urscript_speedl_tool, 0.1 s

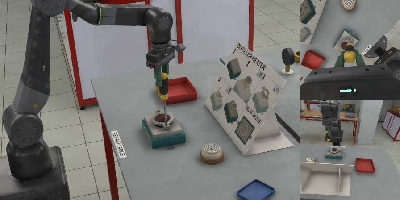R -12 753 1602, -1 100 1, -58 0 -82, 31. Base. Camera 1007, -3 46 89, 100 7 0

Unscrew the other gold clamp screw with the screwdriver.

speedl(in_tool([-0.001, 0.007, 0.000, -0.02, 0.02, -2.15]), a=5)
rq_move(255)
set_base([0.000, 0.000, 0.00])
